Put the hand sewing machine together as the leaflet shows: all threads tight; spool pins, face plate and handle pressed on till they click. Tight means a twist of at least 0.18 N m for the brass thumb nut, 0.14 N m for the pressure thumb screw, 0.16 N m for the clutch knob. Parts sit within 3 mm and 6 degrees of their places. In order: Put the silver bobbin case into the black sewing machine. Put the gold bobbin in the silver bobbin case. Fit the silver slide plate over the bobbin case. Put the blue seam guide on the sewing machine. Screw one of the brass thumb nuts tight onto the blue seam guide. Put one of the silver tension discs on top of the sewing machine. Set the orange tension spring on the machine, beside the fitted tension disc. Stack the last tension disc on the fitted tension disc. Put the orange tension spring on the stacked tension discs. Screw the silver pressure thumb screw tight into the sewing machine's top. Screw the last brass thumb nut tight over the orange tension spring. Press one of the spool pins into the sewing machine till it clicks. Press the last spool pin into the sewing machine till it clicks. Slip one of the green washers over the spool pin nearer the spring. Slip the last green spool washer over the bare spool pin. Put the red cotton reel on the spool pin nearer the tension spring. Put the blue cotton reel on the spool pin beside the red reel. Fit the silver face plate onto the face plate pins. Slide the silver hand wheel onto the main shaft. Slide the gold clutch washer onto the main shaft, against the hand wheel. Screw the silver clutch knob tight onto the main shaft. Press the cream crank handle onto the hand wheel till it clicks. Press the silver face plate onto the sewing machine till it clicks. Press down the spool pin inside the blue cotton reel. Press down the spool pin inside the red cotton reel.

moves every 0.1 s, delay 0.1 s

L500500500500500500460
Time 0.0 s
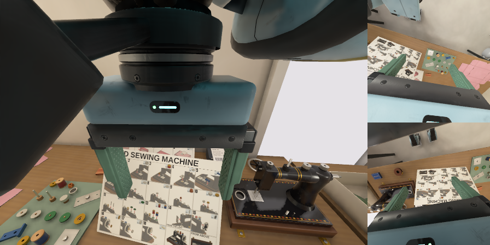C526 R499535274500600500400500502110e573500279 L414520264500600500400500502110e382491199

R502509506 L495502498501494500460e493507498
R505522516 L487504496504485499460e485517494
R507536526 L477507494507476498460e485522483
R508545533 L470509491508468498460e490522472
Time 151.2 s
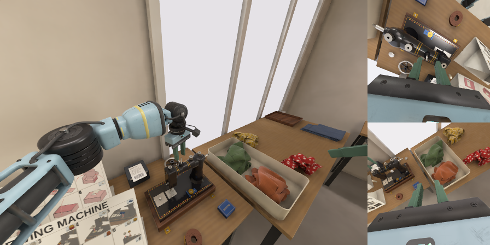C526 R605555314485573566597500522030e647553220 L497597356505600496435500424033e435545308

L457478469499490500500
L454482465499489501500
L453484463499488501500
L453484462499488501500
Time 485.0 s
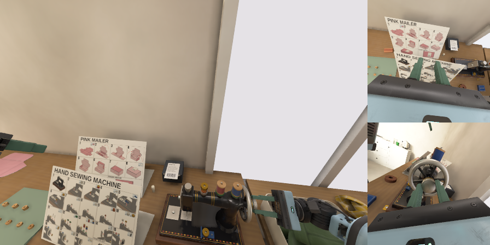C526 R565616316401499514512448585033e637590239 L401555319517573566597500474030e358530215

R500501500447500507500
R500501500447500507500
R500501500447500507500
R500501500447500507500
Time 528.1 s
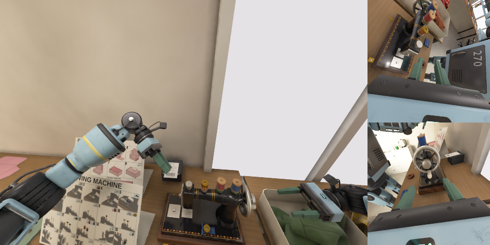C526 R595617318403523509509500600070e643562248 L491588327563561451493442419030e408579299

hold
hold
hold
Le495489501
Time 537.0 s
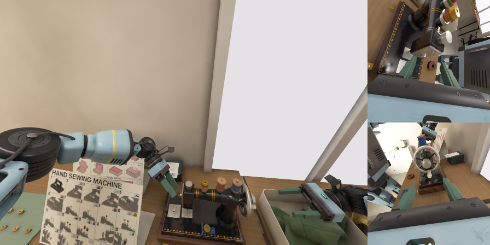C526 R596617318403522509509500600070e643562249 L494614327560562450490444418060e413547305

L480446501e482469488
L478447501e482472486
L478451502e485476487
L483461502e489482489
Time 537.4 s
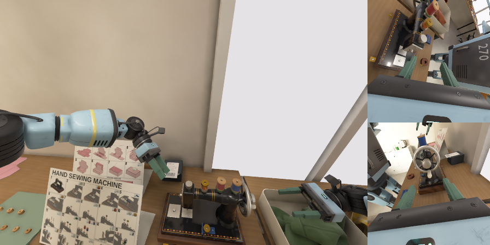C526 R596617318403522509509500600070e643562249 L484588328560563450491444418060e403531298

L488473501e493489493
L495486500e497494496
hold
hold
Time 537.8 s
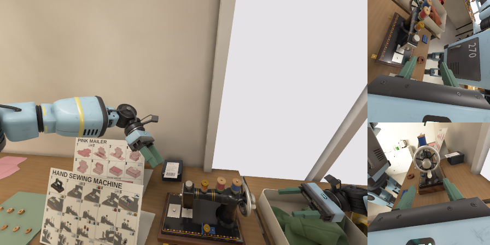C526 R596617318403522509509500600070e643562249 L480581328560562450491444418060e401528296

hold
hold
R492496501499500495460
R482490501499500489460
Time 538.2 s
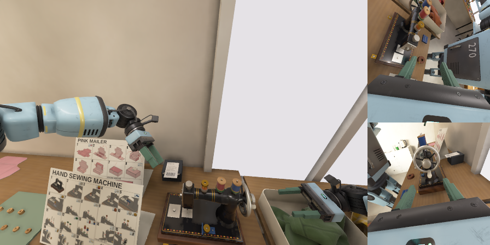C526 R595617318404525509509501600068e643562248 L480581328560562450491443418060e401528296

R474482501499500483460 L499500500
R469475500498500480460 L499500500
R466469500498500478461
R465466501498500478500
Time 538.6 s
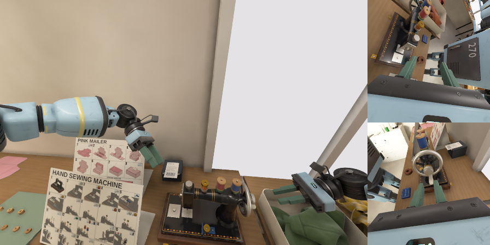C526 R582607318415552507509500600010e645555243 L480581328560562450491443418060e401528296

R465468502498501478500
R466472503498501478500
R469477503498500478500
R473482504497500478500e484472535
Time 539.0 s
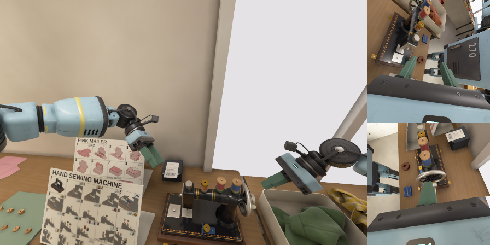C526 R567594319438578506509499600000e642547251 L480581328560562450491443418060e401528296

R476487505498501478500
R478489505498500477500
R480493505497500477500
R481494506498501478500
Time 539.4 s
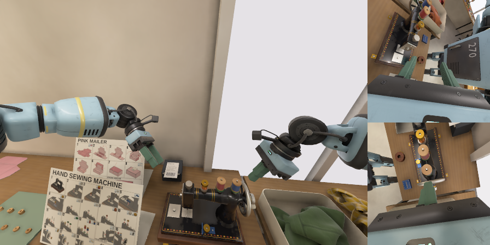C526 R558589321464593504509500600000e635537263 L480581328560562450491443418060e402528296

R483497505498501480500
R485498504498500482500e463475529
R489501504499500486500
R494503502500500490500
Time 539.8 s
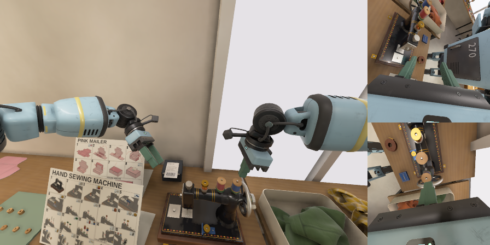C526 R551588323493600501510500600000e620524278 L480581328560562450491443418060e402528296

R498502501
hold
hold
hold
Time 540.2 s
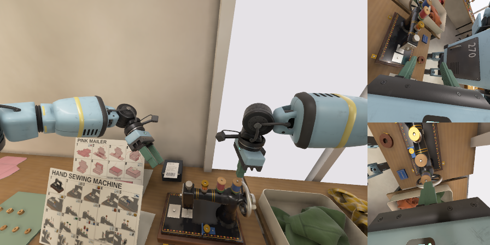C526 R550589324499600501510499599000e614522281 L480580328560562450491444418060e401528296

hold
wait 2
R498500499
R496500499
R497500500
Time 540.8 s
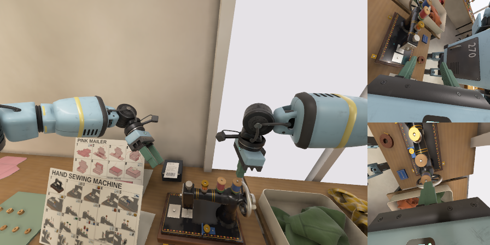C526 R549589323499600501510499599000e614522282 L480581328560562450491443418060e401528296

hold
hold
R500501500499500500500
R500508500499500499500
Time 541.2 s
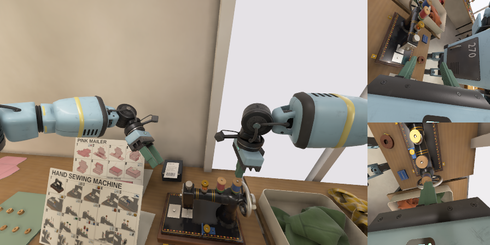C526 R549589323499600501510499599000e614522282 L480581328560562450491443418060e401528296

R500515500499499498500
R500516500499499499500
R500513500
R500512500
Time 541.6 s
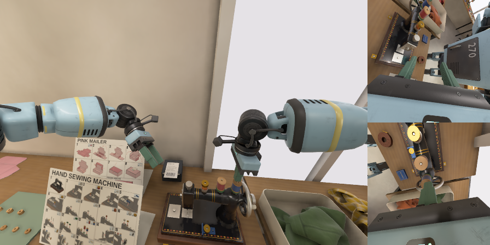C526 R549594324500600500509500600000e613524284 L480581328560562450491443418060e401528296

R501517499
R502518499
hold
hold
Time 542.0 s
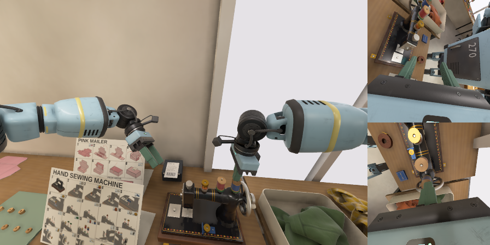C526 R548594325499600500509500600000e613525285 L480581328560562450491443418060e402528297

hold
R503509499
R503500499
R499492500e497492498
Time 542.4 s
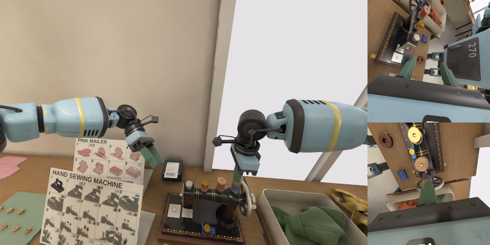C526 R549593323500600499509501600000e613524284 L480581328560562450491443418060e401528296

R493486501
R481487502
R473497503
R473501504
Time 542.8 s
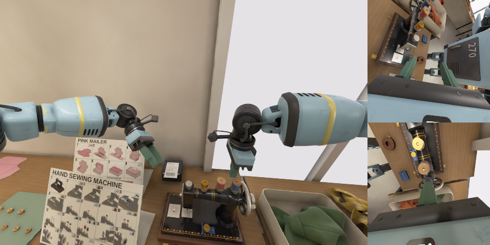C526 R543590325500600499509500600000e609522286 L480581328560562450491444418060e401528297

R479501503
R489500501
R497500500
R500501500
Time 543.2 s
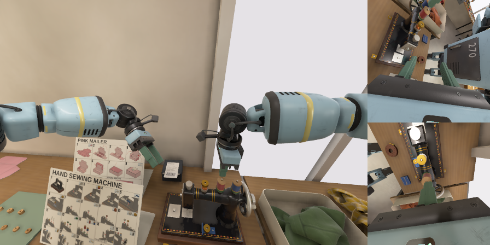C526 R536590325500600500509500600000e602521290 L480581328560562450491444418060e401528296

hold
hold
hold
R501507500
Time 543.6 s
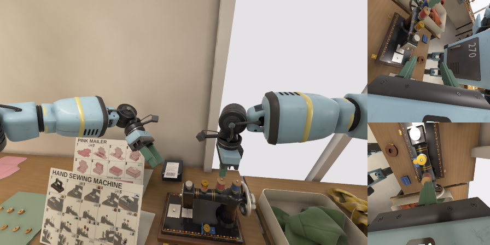C526 R535590325500600500509500600000e602521290 L480581328560562450491444418060e401528296

R501513500
R501515500
R501512500
R501513499
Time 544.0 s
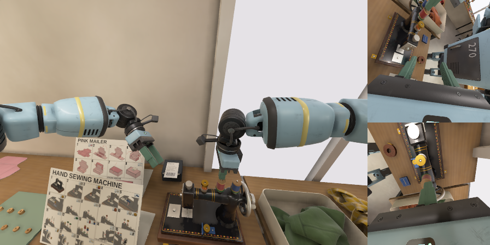C526 R536594326500600500509500600000e603523291 L480581329560562450491444418060e402528296

R501517499
R502518499e498504503
hold
hold
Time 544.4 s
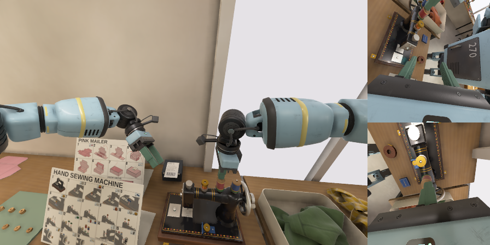C526 R535594327499600500509500600000e603523291 L480581329560562450491443418060e402528297

hold
R503510499
R503503499
R502494500
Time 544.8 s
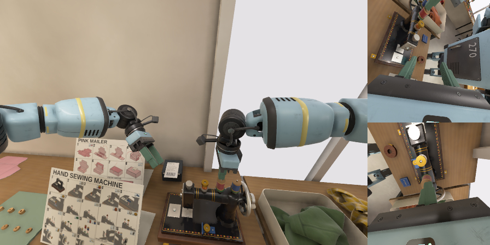C526 R536594326500600499509501600000e602523290 L480581328560562450491443418060e402528297

R502484499500500499540
R507472495501500500540
R515468489500500500540
R522470484500500500540
